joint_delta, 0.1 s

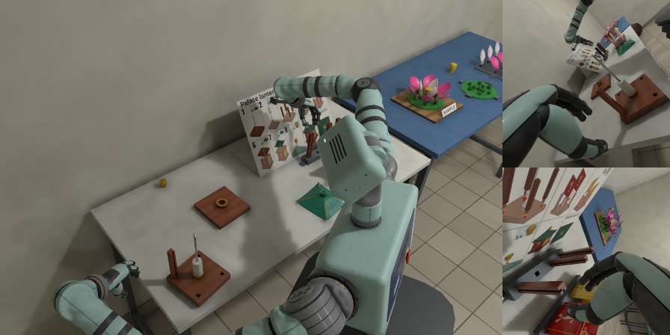R joints 101 92 -108 80 135 -135 155, 393 -585 186, -37 14 -92, -34 -94 -1, 30, tips 13 18 104, 18 61 105, 4 60 105. L joints 51 46 -1 71 144 -125 -22, 544 282 179, 2 -34 -94, -6 94 -34, 40, tips 13 -13 104, 18 -65 105, 4 -66 105. Torso joints 219. Base. Camera -27 749 1167, 34 -68 -66, -89 -46 2

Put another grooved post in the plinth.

R443479504456470562469500t500500500i500500500 L500500500500501500500499t500500500i500500499m500500500 B500500500
